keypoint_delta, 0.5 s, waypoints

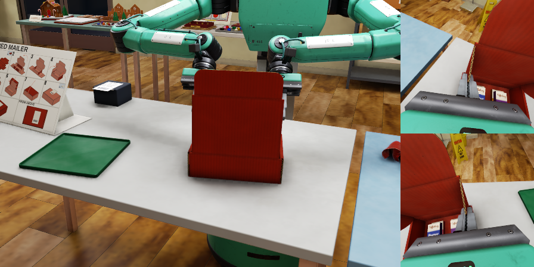R -8 385 1076, -15 68 -72, -98 0 20, 2. L 218 386 1038, -7 67 -73, -100 -1 9, 2. Base. Camera 567, 0 39 92, 100 0 0

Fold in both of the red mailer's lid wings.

R519566552477427456487429456 L502567553510425453502427455 B500500500
